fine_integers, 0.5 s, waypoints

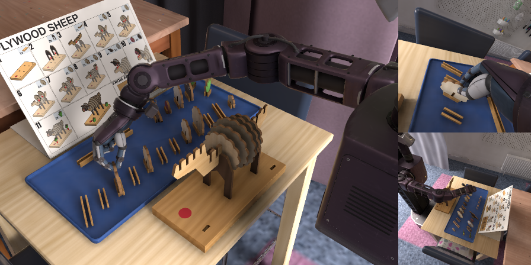R 552 136 76, -26 13 -96, 46 89 0, 2, tips 13 34 104, 18 48 104, 3 48 103, -8 34 55, -18 33 50. Base. Camera -8 492 712, 50 -57 -65, -75 -66 0
55201,13589,7559,-6783,-27711,-1003,193,1299,3372,10392,1771,4833,10361,346,4816,10305,-829,3381,5546,-1810,3274,4998,0,0,0

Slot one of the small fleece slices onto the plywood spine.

54450,12928,14559,-6788,-27712,-1000,0,1409,4283,10087,1731,4339,10170,372,4426,10118,-830,3410,5566,-1799,3291,5024,7,-59,4
